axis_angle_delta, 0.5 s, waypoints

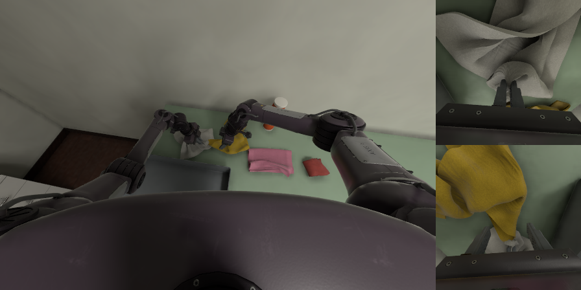R 515 -25 79, 6 30 -95, -99 15 -1, 70. L 535 104 42, 2 -36 -93, 98 -17 9, 6. Base. Head 0 62. Camera 121 0 782, 47 0 -88, 0 -100 0

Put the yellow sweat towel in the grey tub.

right position: 1.4 1.7 -3.4; rotation: -0.70 0.37 -0.61 2.8; gripper: 8.0
left position: -0.1 0.0 -0.1; rotation: 0.02 1.00 -0.04 0.2; gripper: 0.0
base: 0.0 0.0 0.0
